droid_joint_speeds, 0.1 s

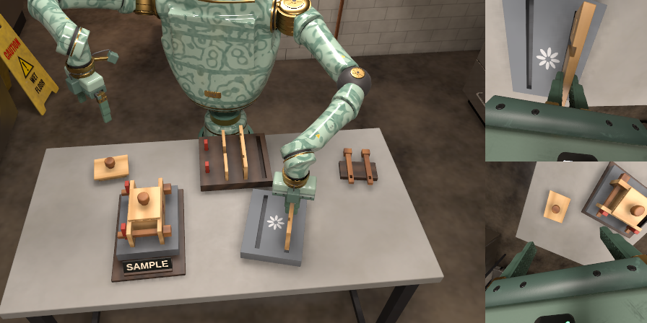R joints 120 44 -107 96 -107 109 -135, 481 -236 1169, 0 0 -100, 51 86 0, 110. L joints 80 47 -84 75 109 -98 62, 550 338 968, 4 1 -100, -6 100 1, 12. Torso joints 393. Base. Camera 1300 371 1968, -66 -15 -74, -23 97 0

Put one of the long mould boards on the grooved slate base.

[0.00, 0.00, 0.00, 0.00, 0.00, 0.00, 0.00, 0.00, 0.00, -0.02, 0.00, -0.03, 0.00, 0.00, -0.02, 1.00, 0.000, 0.000, 0.000, 0.00]
